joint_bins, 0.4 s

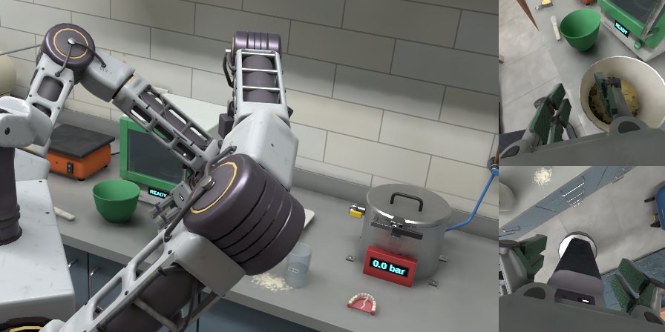R joints 139 13 -99 85 -43 97 -109, 425 64 402, 0 0 -100, 0 -100 0, 112. L joints -27 134 10 116 101 -94 -23, 411 489 121, -34 58 -74, 87 50 0, 53. Torso joints 328. Camera 20 -925 929, 35 84 -42, 93 -35 8

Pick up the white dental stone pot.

128 129 128 129 128 128 128 255 107 117 137 127 114 130 139 122 128
